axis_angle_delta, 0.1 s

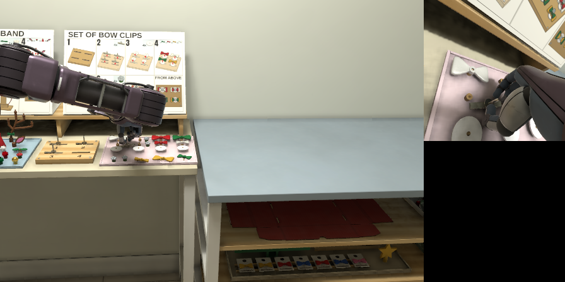R 542 -157 20, 0 0 -100, 99 -10 0, 6, tips 15 26 90, 15 53 92, 6 36 62, -8 34 55, -18 33 50. Base. Camera -618 -817 578, 88 28 -38, 31 -95 3

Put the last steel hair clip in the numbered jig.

position: 0.0 0.0 0.0; gripper: 0.4; thumb: 0.0 0.3 0.0; index: 0.0 -0.3 0.0; middle: 0.0 0.0 0.0; ring: 0.0 0.0 0.0; little: 0.0 0.0 -0.1
base: 0.0 0.0 0.0
